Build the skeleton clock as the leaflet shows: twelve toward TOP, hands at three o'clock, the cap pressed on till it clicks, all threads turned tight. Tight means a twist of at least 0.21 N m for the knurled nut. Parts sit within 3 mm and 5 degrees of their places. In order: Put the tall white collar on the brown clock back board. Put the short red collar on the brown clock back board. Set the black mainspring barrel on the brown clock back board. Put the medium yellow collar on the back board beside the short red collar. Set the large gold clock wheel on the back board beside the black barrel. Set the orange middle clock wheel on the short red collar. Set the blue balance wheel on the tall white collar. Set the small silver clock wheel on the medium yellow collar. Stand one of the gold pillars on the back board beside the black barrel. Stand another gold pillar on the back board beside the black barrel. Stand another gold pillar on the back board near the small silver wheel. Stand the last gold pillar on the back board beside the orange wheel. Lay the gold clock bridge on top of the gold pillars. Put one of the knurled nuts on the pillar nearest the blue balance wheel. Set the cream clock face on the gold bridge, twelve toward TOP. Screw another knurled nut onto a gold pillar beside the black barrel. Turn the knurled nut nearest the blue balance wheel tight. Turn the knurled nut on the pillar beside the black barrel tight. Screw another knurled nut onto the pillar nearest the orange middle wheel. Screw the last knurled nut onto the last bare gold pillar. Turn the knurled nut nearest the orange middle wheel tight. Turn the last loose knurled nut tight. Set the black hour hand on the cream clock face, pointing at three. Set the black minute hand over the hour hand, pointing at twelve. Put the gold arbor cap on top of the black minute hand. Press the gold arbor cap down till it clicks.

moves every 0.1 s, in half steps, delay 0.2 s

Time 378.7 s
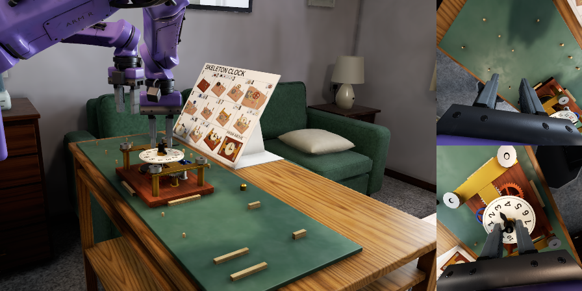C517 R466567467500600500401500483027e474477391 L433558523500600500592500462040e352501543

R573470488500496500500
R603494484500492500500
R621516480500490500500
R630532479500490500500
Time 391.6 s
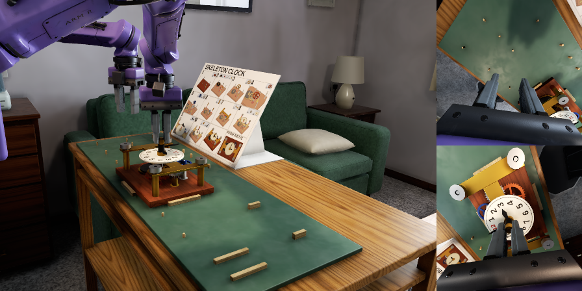C517 R466564467500600500404500471018e474476390 L433559523500600500592500462040e352501543

R503500493500496500500
R512496478500490500500
R527494460499482498500
R541492437499472498500
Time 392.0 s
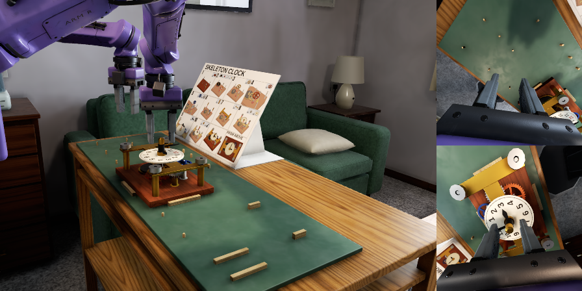C517 R467563466500600500405500469040e474476389 L433559523500600500592500462040e352501543

R552494421500464500500
R561494409500458500500
R565494404500454500500
R568494400498454501500
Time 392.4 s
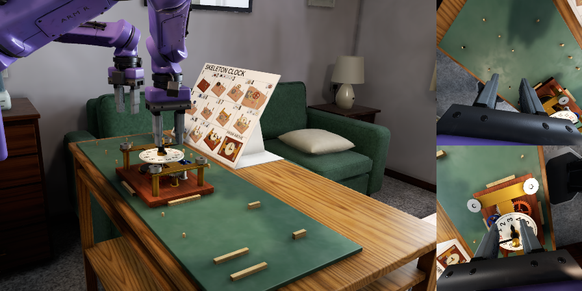C517 R473562457500600500410500456040e476475381 L433558523500600500592500462040e352501543

R567494398498454501500
R567494398498452501500
R568494397499452498500
R568494397499452498500
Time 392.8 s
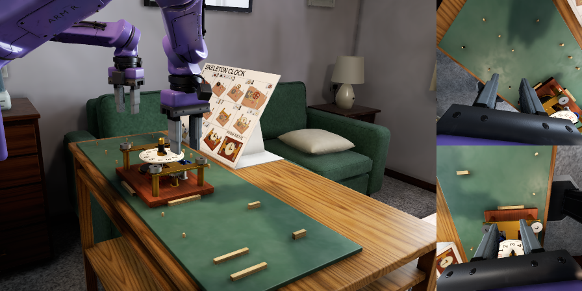C517 R486561438500600500427500431040e477475361 L433558523500600500592500462040e352501543

R568494400499454498500
R562496406497458499500
R555496417497462499500
R543498436498470501500
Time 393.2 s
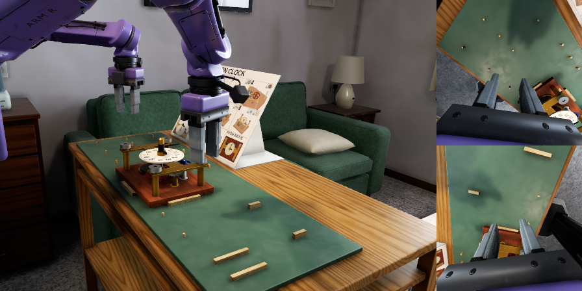C517 R495559424500600501445501416040e476477349 L433558523500600500592500462040e352501543

R531498455500478500500 L500502500
R518500475
hold
hold
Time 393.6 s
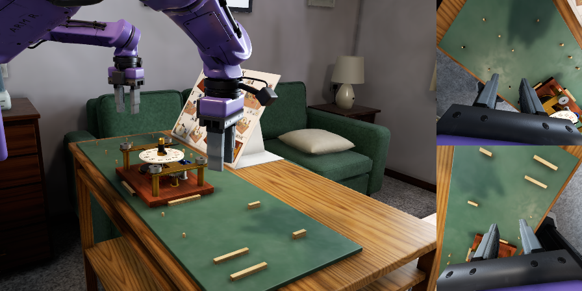C517 R502559413500600501461500408040e473479339 L433558523500600500592500462040e352501543

hold
hold
hold
hold
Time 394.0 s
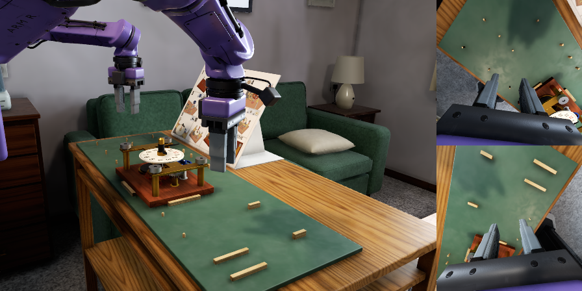C517 R503559413500600500461500408040e473479339 L433558523500600500592500462040e352501543

hold
hold
hold
hold
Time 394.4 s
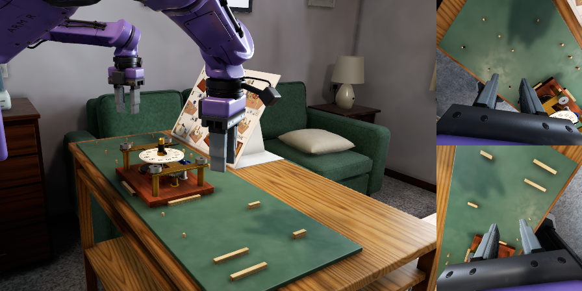C517 R503559413500600500461500408040e473479339 L433558523500600500592500462040e352501543

done
